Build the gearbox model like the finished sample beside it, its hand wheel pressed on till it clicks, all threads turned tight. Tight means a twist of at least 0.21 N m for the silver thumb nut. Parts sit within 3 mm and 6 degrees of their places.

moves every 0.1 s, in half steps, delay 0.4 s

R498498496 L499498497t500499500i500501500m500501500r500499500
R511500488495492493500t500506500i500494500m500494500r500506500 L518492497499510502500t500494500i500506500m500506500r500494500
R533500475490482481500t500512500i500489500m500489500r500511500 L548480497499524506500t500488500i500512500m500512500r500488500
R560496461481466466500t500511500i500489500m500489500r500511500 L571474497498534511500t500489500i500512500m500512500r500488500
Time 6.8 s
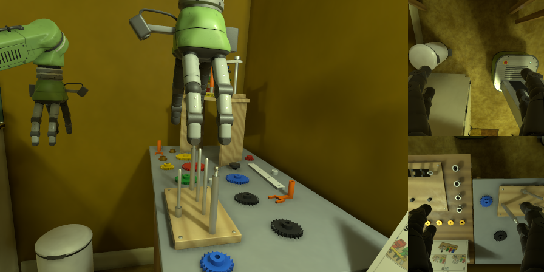C511 R496511334500600500475500597126t518426647i518574647m482574647r482426647e436469289 L396536412500600500525500403126t518574647i518426647m482426647r482574647e357495349

R586488448471452453500t500509499i500490499m500490499r500510499 L586478492498538511500t500491500i500511500m500511500r500489500
R596474445464446447500t500502502i500492502m500492502r500508502 L579480488500534507500t500494500i500511500m500511500r500489500
R596456449459444444500t500521502i500465500m500465500r500535500 L561482487501524503500t500495500i500511500m500511500r500489500
R587440460454444444500t500498500i500499500m500499500r500501500 L535486488500514500500t500495500i500511500m500511500r500489500
R578426469451446444500t500497498 L511492493t500493500i500511500m500511500r500489500
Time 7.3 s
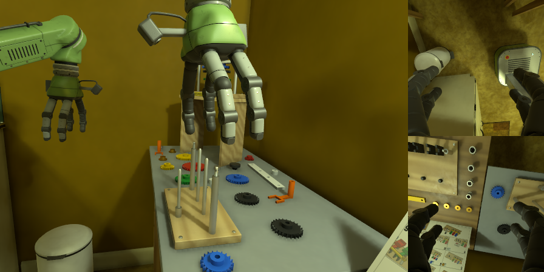C511 R509511326524597489456521587106t518439647i518561647m482561647r482439647e435472288 L410532412493600499502500400105t518561647i518440647m482440647r482560647e365490356

R568412479449448445500t500493498i500516498m500516498r500484498 Lt500492500i500511500m500511500r500489500
R558404492446450446500t500499498i500508498m500508498r500492498 Lt500491500i500512500m500512500r500488500
R546402501445456447500t500500499i500503499m500503499r500497499 Lt500491500i500512500m500512500r500488500
R532404509447460451500 Lt500491500i500512500m500512500r500488500
R518400517445462452500 Lt500492500i500505500m500505500r500495500
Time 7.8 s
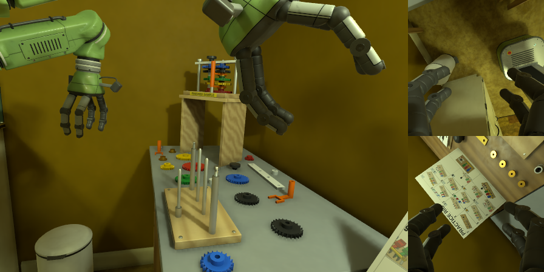C511 R534494317574565480446574539097t518442647i518555647m482555647r482445647e430481286 L419529410491600501490500401079t518551647i518456647m482456647r482544647e371487358

R504392525441462450500 Lt500490500i500506500m500506500r500494500
R488388537437464445500 Lt500488500
R472388544436466442500 L498498496t500494499i500511498m500511498r500489498
R458394552434468441500 Lt500478493i500533487m500533487r500467487
R445400556434470441500 Lt500498499i500502499m500502499r500498499
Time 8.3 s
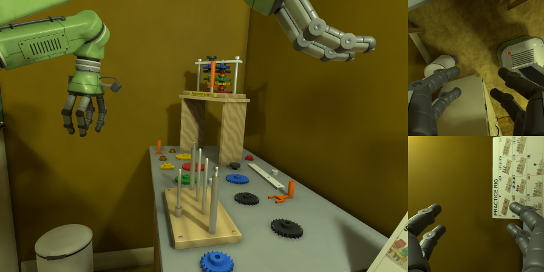C511 R542469320597522490476596484100t518442646i518558646m482558646r482442646e427487284 L419529410492600500490500400054t518539647i518469647m482469647r482531647e371487358

R434414559438474443500 Lt500501501i500490502m500490502r500510502
R426426557442478444500
R428444549450482450500
R436462539461484459500
R441470535465486464500
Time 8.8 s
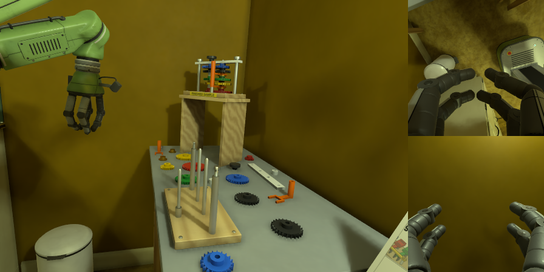C511 R531438337593471524537561430100t518442646i518558646m482558646r482442646e420493279 L419529410492600500490500400027t518525645i518482644m482482644r482518644e371487358

R443474532467488465500
R442478529470490464500
R439484525472492465500
R437488526472492465500
R436490528471490467500
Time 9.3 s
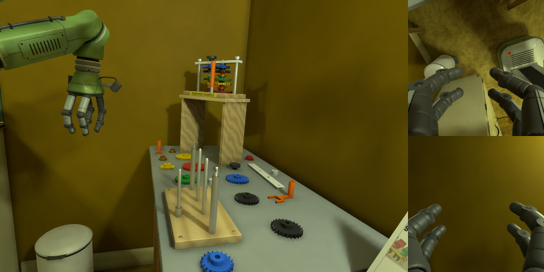C511 R514427350573454550561513422100t518442646i518558646m482558646r482442646e414490274 L419529410492600500490500400039t518527646i518473646m482473646r482527646e371487358

R426496531466490459500e479470484
R407502537458488448500e481498485
R390516538452486440500
R380530537447486432500
R376544528446484425500
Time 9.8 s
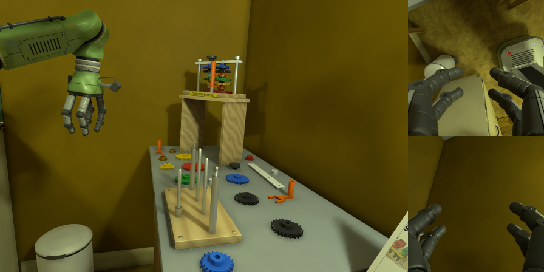C511 R496424358553449568564470429100t518442646i518558646m482558646r482442646e405477268 L419529410492600500490500400039t518527646i518472646m482472646r482528646e371487358

R377556517447484423500
R392566507450484427500
R406570499454484432500
R415578488454484432500
R419588476452482426500
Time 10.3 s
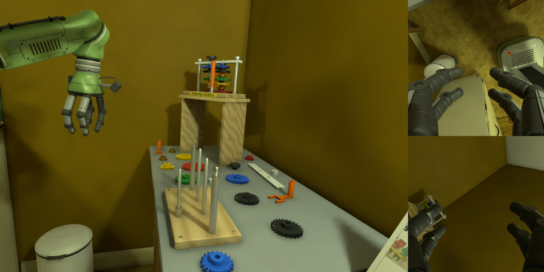C511 R464434368515467593531412464100t518442646i518558646m482558646r482442646e398479262 L419529410492600500490500400039t518527646i518472646m482472646r482528646e371487358

R429592466452482426500
R441588459454482432500
R452588447456480433500
R462592434452478431500
R474592421449476429500
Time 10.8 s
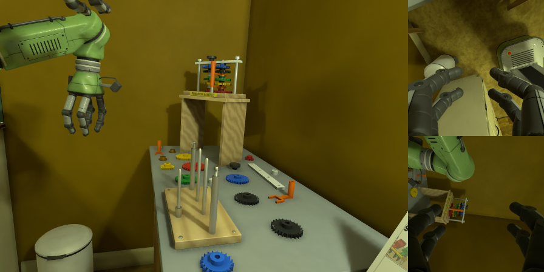C511 R443455365494504600476403502100t518442646i518558646m482558646r482442646e393484258 L419529410492600500490500400039t518527646i518472646m482472646r482528646e371487358

R486588409446476430500
R494578398445476431500
R504568389444476433500
R508550403450480446500
R508530431465486464500
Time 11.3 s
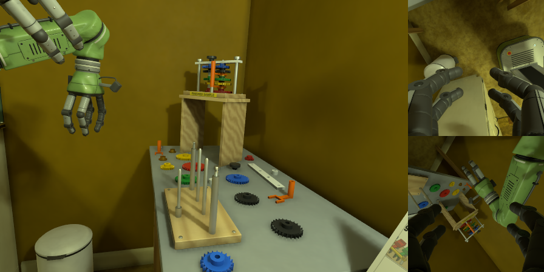C511 R433480348494550586421444527100t518442646i518558646m482558646r482442646e386488252 L419529410492600500490500400039t518527646i518472646m482472646r482528646e371487358

R506512462480492482500
R503504483
R500500496497500498500
hold
hold
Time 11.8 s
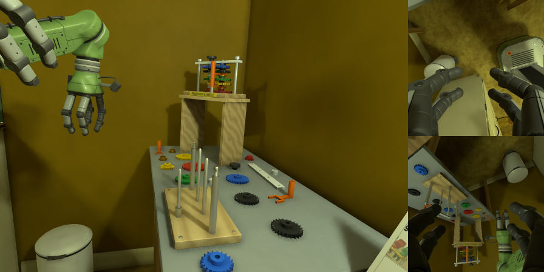C511 R435495324513579560403499523100t518442646i518558646m482558646r482442646e379490246 L419529410492600500490500400039t518527646i518472646m482472646r482528646e371487358

hold
hold
R496498495 L497496498
hold
R497498498 L497498498
hold
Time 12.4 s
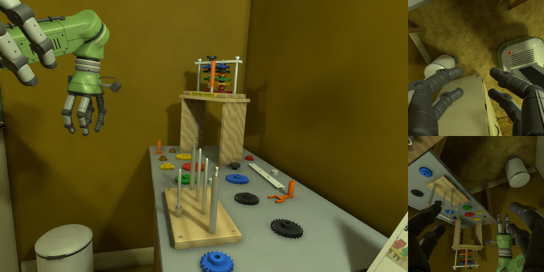C511 R435495324513580558403500523100t518442646i518558646m482558646r482442646e379490246 L419529410492600501490500400039t518527646i518472646m482472646r482528646e371487358

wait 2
B504504500
B510510500
B518518499
B525524499
L505506507499500502500 B531531499
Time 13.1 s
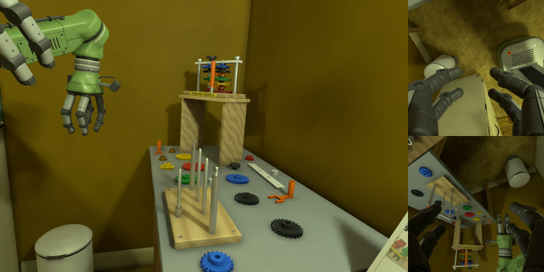C511 R435495324513580558403500523100t518442646i518558646m482558646r482442646e379490246 L419529410492600500490500400039t518527646i518472646m482472646r482528646e371487358

L505506507 B536536500
B540540499
B544543499
B546546499
B548548499
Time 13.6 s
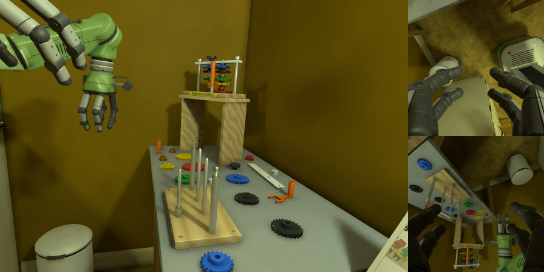C511 R443495338514580558403500523100t518442646i518558646m482558646r482442646e389490264 L428528424491600501490500401039t518527646i518472646m482472646r482528646e381487375

B549548498
B549548498
B547547499
B545545499
B542542499
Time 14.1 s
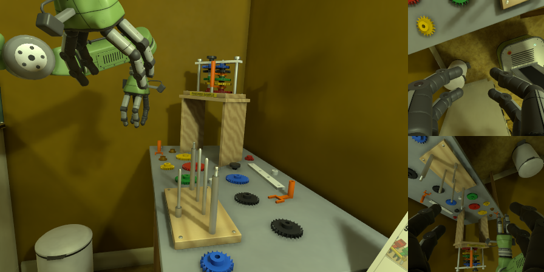C511 R460495364514580558403500523100t518442646i518558646m482558646r482442646e403490287 L445529450491600501490500401039t518527646i518472646m482472646r482528646e396487399

B537537499
B532532500
B526526500
B520520499
B514513499
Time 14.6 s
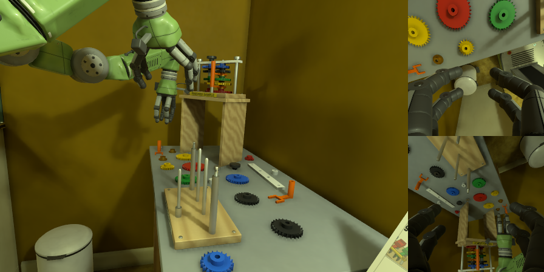C511 R479495395514580558403500524100t518442646i518558646m482558646r482442646e421490317 L464529481491600500489500401039t518527646i518472646m482472646r482528646e415487429

B507506500
hold
hold
hold
hold
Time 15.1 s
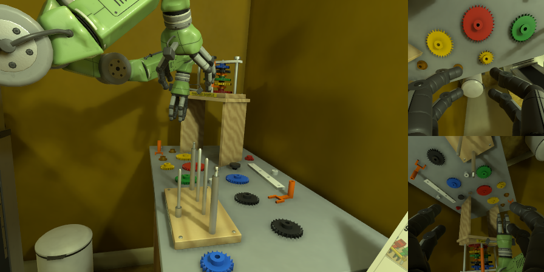C511 R488495410514580558403500524100t518442646i518558646m482558646r482442646e431490333 L474529496491600500489499401039t518527646i518472646m482472646r482528646e424487444

hold
hold
hold
hold
hold
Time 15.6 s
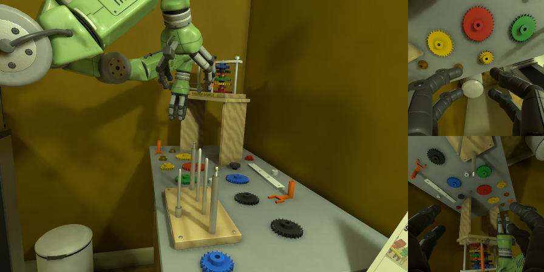C511 R488495409514580558403500524100t518442646i518558646m482558646r482442646e432490333 L474529496491600501489500401039t518527646i518472646m482472646r482528646e425487445

R517520487489512503500e512506511 L515516490502506501500e500498500
R539546476477526508500e514504512 L533540487501510503500e520520502
R556566470470536513500 L547566486500510500500e525540505
R566578466465542517500 L555584488500506496500
R563582458464544518500 L553590489500504493500
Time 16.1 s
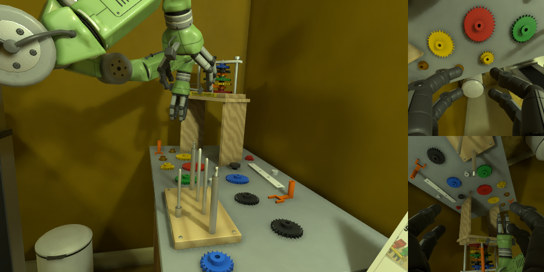C511 R489495410514580558403500524100t518442646i518558646m482558646r482442646e432490333 L474529496491600501489500401039t518527646i518472646m482472646r482528646e425487445

R553582448468546519500 L544584491501502491500
R529576429473548519500 L533572491501502491500
R506566413477546519500 L520558493500502493500
R483550402483544518500 L507542495
R466534399488538514500 L500528496
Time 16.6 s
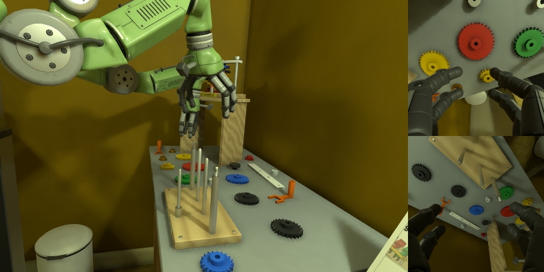C511 R505516400516596525418499557100t518442646i518558646m482558646r482442646e441488340 L488550493492600501482500402039t518527646i518472646m482472646r482528646e431498446

R451522400492534509500 L499514497
R440516403494530506500 L498504499
R437510406497528505500
R437508408497526505500 L498498499501500498500
R442506416497524505500
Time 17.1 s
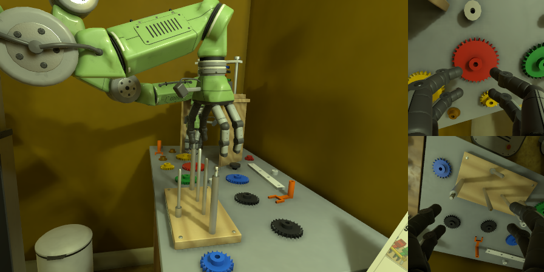C511 R504529378506600505444499583100t518442646i518558646m482558646r482442646e437489336 L492562492496600500481500402039t518527646i518472646m482472646r482528646e432501446

R450504427497520505500
R460504442497516505500
R471504458498512503500
R483502477
hold
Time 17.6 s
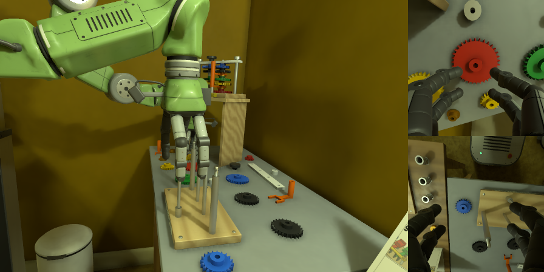C511 R488533353503600501468500595100t518442646i518558646m482558646r482442646e417491326 L492563492497600501481500402039t518527646i518472646m482472646r482528646e432502446

hold
hold
hold
hold
R498500499
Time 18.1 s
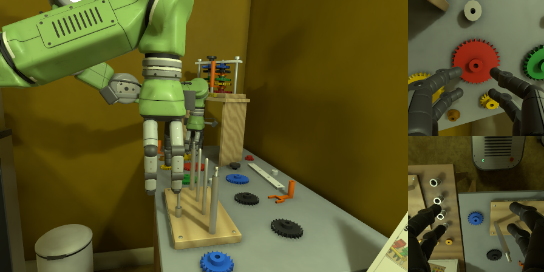C511 R482533344500600500477500597100t518442646i518558646m482558646r482442646e410495326 L492563492497600501481500402039t518527646i518472646m482472646r482528646e432502446

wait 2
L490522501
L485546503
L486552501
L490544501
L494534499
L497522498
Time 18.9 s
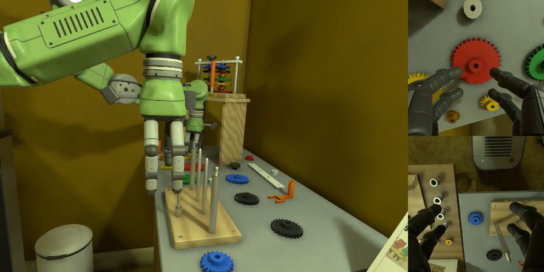C511 R482533344500600500476500597100t518442646i518558646m482558646r482442646e411495326 L490568493496600501481500402039t518527646i518472646m482472646r482528646e431504446

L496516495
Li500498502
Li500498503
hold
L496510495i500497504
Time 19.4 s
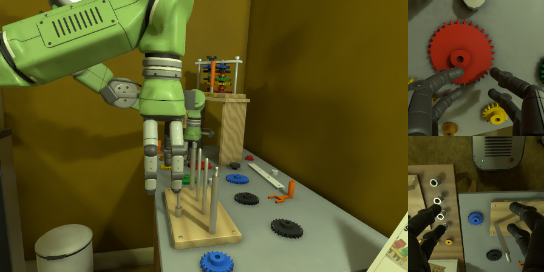C511 R482533344500600500476500597100t518442646i518558646m482558646r482442646e411495326 L490574493498600502481502402038t518527646i518474644m482472646r482528646e430506446

L498484496496500502500
L497458498
L500442500497500501500
L498446499i500501499
L498460499
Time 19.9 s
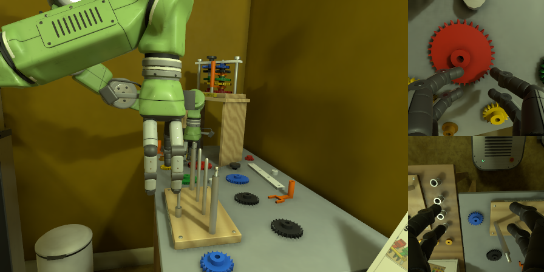C511 R482533344500600500476500597100t518442646i518558646m482558646r482442646e411495326 L490574493498600502481502402038t518527646i518473646m482472646r482528646e430506445

L498474499
L498486499i500501499
hold
hold
hold
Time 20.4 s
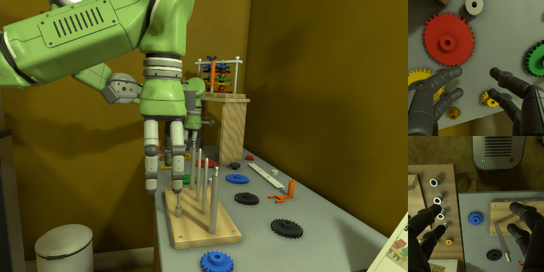C511 R482533344500600500476500597100t518442646i518558646m482558646r482442646e411495326 L490562493498600501481500402039t518527646i518472647m482472646r482528646e430502446

hold
hold
L501490503502518501500
L504484509502538504500
L506486513501554505500
L505492515502564508500
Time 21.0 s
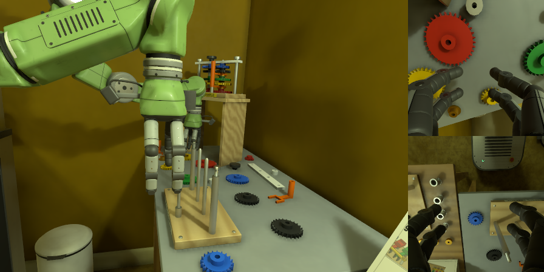C511 R482533344500600500476500597100t518442646i518558646m482558646r482442646e411495326 L490561493497600500481500402038t518527646i518473647m482472646r482528646e430501446

Re500498500 L507494516505568507500e515512506
L510494515506570506500
L511496513507570504500
L509496512507570504500
L510496510507570504500
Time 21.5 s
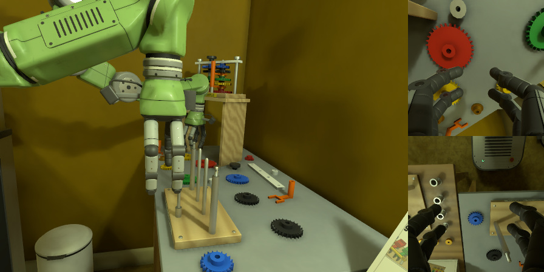C511 R482533344500600500476500597100t518442646i518558646m482558646r482442646e411494326 L491558497493600505436500423038t518527646i518473647m482472646r482528646e434502448

L513496510506570501500
L512500507506570501500
L511500509507570500500
L512500507505572499500
L510500506505572499500
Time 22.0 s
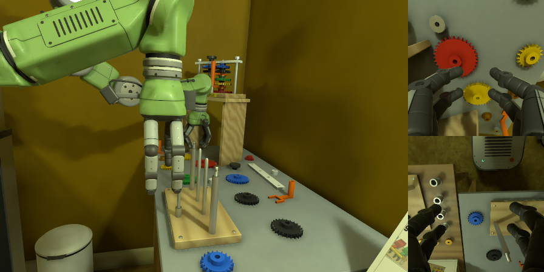C511 R482533344500600500476500597100t518442646i518558646m482558646r482442646e410494326 L495558501497599515403500478038t518527646i518473647m482472646r482528646e434505447

L511498504505570499500
L510500503504570498500
L511500504504570498500
L511502502504570498500
L511502502502568497500
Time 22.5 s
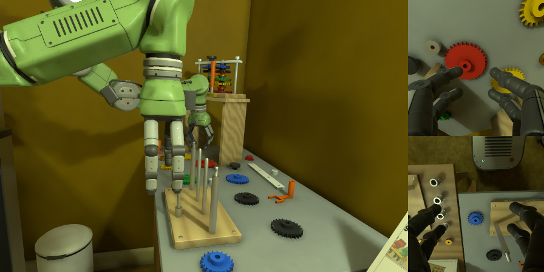C511 R482533344500600500476500597100t518442646i518558646m482558646r482442646e411494326 L498558503507598519407500536038t518527646i518473647m482472646r482528646e432508446

L507506500502562497500
L506506501502554497500
L506508501502542497500
L506510501501530498500
L505512499501518498500
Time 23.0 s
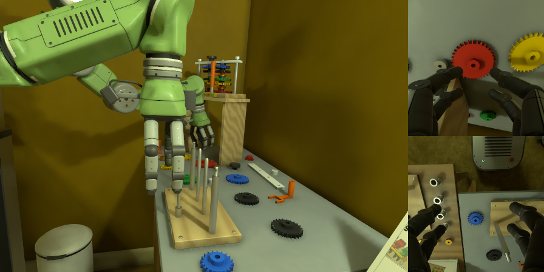C511 R482533344500600500476500597100t518442646i518558646m482558646r482442646e411494326 L502559504520597512447500585038t518527646i518473647m482472646r482528646e431509447

L503506499501508498500
L498500499500502500500
hold
hold
L511522502
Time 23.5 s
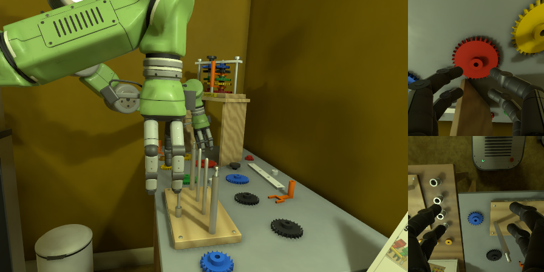C511 R482533344500600500476500597100t518442646i518558646m482558646r482442646e411494326 L504562504525597507475500597038t518527646i518473647m482472646r482528646e431510449

L523544504
L523550504
L514544504
L506534501501500498500
L501522498
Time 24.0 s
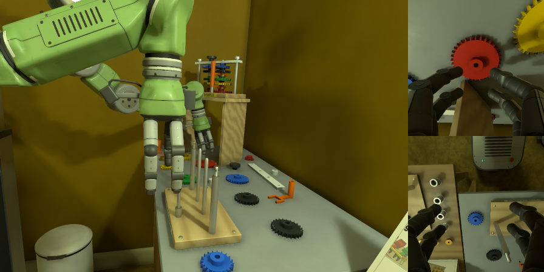C511 R482533344500600500476500597100t518442646i518558646m482558646r482442646e411494326 L506565504524597506475500597038t518527646i518473647m482472646r482528646e432510450

L497510498
hold
hold
hold
Lt500498500i500502500m500502500r500498500
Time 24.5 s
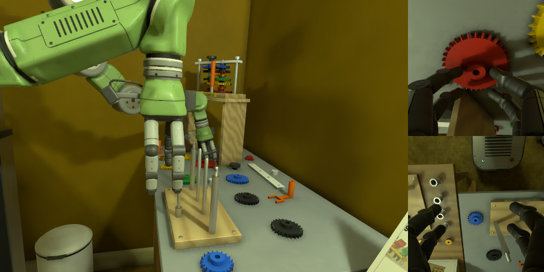C511 R482533344500600500476500597100t518442646i518558646m482558646r482442646e410494326 L509575505525597506475500597038t518527646i518473646m482472646r482528646e434511451

Lt500492500i500507500m500508500r500492500
Lt500488500i500511500m500511500r500489500
Li500511500m500511500r500489500
Lt500496498i500506498m500506498r500494498
Lt500492496i500513495m500510496r500490496
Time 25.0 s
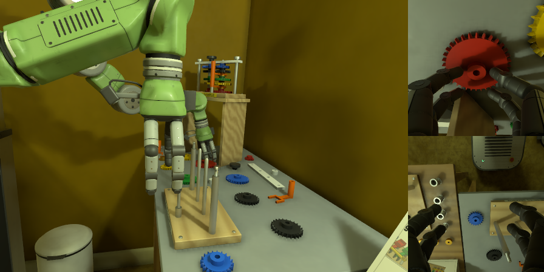C511 R482533344500600500476500597100t518442646i518558646m482558646r482442646e411494326 L509575505525597506475500597035t518525646i518475646m482475646r482525646e434511451

Lt500488494i500518492m500514493r500486493
hold
Lt500486495i500519493m500509497r500491497
Lm500505499r500495499
L498496499
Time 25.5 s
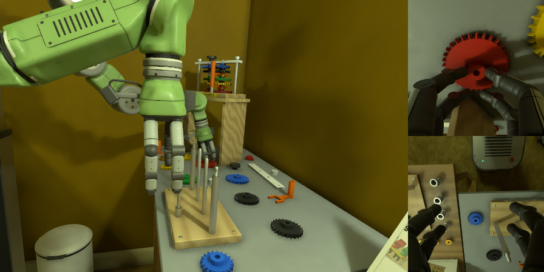C511 R482533344500600500476500597100t518442646i518558646m482558646r482442646e411494326 L509575505525597506475500597023t518519646i518481646m482490643r482510643e434511451

L499490497
L501470498t500491497i500513496m500499500r500501500
L499446497t500494499i500508498m500495502r500505502
L497420489500504500500
L500404477499510502500t500492498i500511497m500498501r500502501
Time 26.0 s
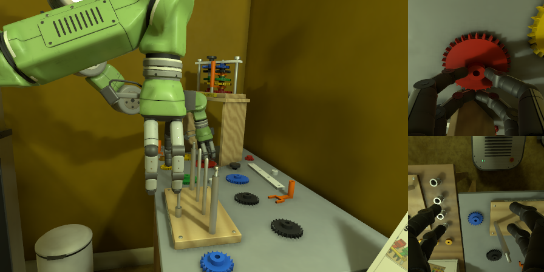C511 R482533344500600500476500597100t518442646i518558646m482558646r482442646e411494326 L509575505525597506475500597022t518519646i518481646m482494642r482506642e434511451

L500412447499524506500t500491497i500513496m500502499r500498499
L501430418498536508500t500490496i500515495m500505498r500495498e503492479
L501442399499544509500t500488495i500517493m500506497r500494497e501494470
L502448393499546509500t500487495i500519493m500506497r500493497e502492469
L501450390498548511500i500520492m500506497
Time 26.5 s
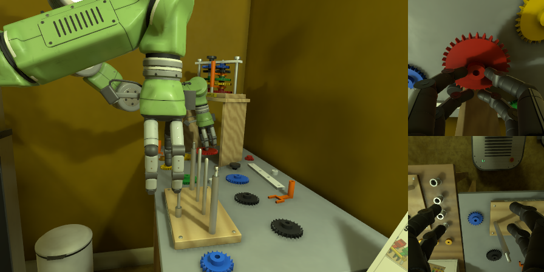C511 R482533344500600500476500597100t518442646i518558646m482558646r482442646e410494326 L509557502525597505480500598023t518519647i518480646m482490644r482510644e434508450

L499454389500548512500t500487495
L499456389501548510500
L498456388501550510500
L496458387502552508500
L496460387502554508500
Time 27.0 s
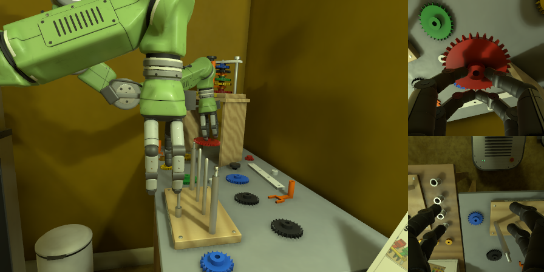C511 R482533344500600500476500597100t518442646i518558646m482558646r482442646e411494326 L509542474517599497521499598022t518518646i518481646m482494642r482506642e434506443

L494462386500558507500
L494464383501564505500
L490468386501568503500
L487472391499572502500
L485478399497574501500
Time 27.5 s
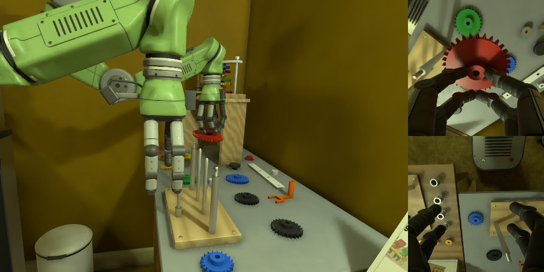C511 R482533344500600500476500597100t518442646i518558646m482558646r482442646e410494326 L508531445508600495563499578022t518518646i518481646m482494642r482506642e434500434

L484484408496574500500
L484490419493574500500
L484494431493574500500
L485500443490572501500
L485504450489572503500
